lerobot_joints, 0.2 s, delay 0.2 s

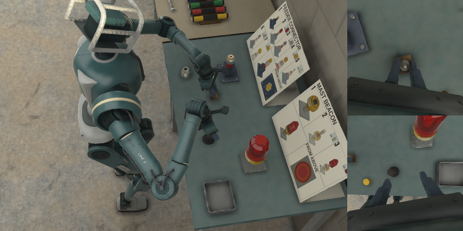R joints 56 62 -38 130 -105 102 43, 409 -256 205, 35 7 -94, 22 -98 1, 67. L joints 57 26 -70 101 -131 83 40, 488 46 32, 31 -17 -94, -46 -89 1, 22. Torso joints 416. Base. Camera 156 -1032 1564, 7 54 -84, 99 -13 -1
{"right_j1.pos": 56.1, "right_j2.pos": 61.6, "right_j3.pos": -37.7, "right_j4.pos": 129.7, "right_j5.pos": -104.5, "right_j6.pos": 102.3, "right_j7.pos": 43.0, "right_grip.pos": 61, "left_j1.pos": 56.8, "left_j2.pos": 26.3, "left_j3.pos": -69.9, "left_j4.pos": 101.2, "left_j5.pos": -131.1, "left_j6.pos": 82.7, "left_j7.pos": 40.0, "left_grip.pos": 20, "t1.pos": 416.3, "forward.pos": 0.0, "left.pos": 0.0, "turn_left.pos": 0.0}

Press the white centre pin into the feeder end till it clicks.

{"right_j1.pos": 56.1, "right_j2.pos": 61.6, "right_j3.pos": -37.7, "right_j4.pos": 129.7, "right_j5.pos": -104.6, "right_j6.pos": 102.3, "right_j7.pos": 43.0, "right_grip.pos": 61, "left_j1.pos": 60.1, "left_j2.pos": 26.7, "left_j3.pos": -67.5, "left_j4.pos": 103.2, "left_j5.pos": -127.5, "left_j6.pos": 86.9, "left_j7.pos": 40.6, "left_grip.pos": 10, "t1.pos": 416.3, "forward.pos": -0.1, "left.pos": 0.0, "turn_left.pos": 0.0}
